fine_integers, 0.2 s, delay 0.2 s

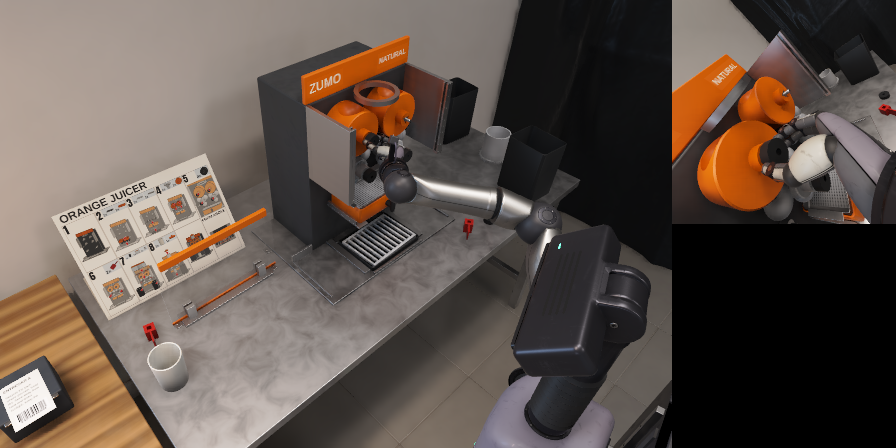R 642 -361 1123, 99 -17 0, -16 -94 -29, 27, tips 12 16 104, 21 56 105, 6 55 105, -9 36 47. Base. Camera 80 476 1775, 47 -57 -68, -78 -63 0
64172,-36136,112311,-20955,4983,-21584,2656,1209,1637,10424,2092,5562,10513,554,5544,10479,-887,3600,4690,0,0,0

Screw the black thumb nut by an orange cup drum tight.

64172,-35848,112231,-13258,12175,-15217,1159,1828,4544,9424,1797,4074,10031,499,4213,9970,-885,3604,4682,17,6,-1
